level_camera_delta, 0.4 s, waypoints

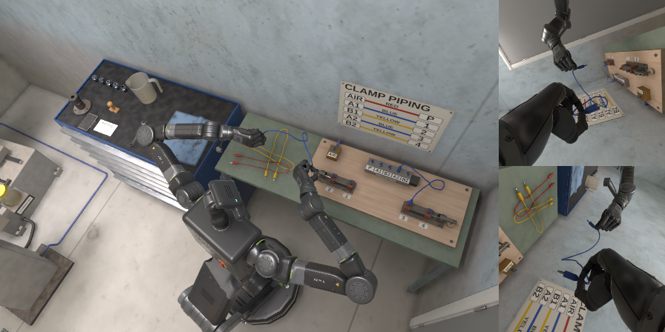R 37 1281 662, 56 32 77, -81 -2 59, 0, tips 18 38 107, 19 52 109, 6 44 70, -10 40 63, -21 40 56. L -150 1282 827, 81 33 49, -55 13 83, 0, tips 17 -41 107, 19 -55 109, 6 -46 63, -10 -43 55, -22 -42 51. Base. Camera 1594, -15 87 46, 99 16 0

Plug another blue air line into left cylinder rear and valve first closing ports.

R541505515500500500501t500505497i501494496m500500500r500500500l500500500 L547504485t503482487i503517488m500500499r500500500l501500500 B500500500
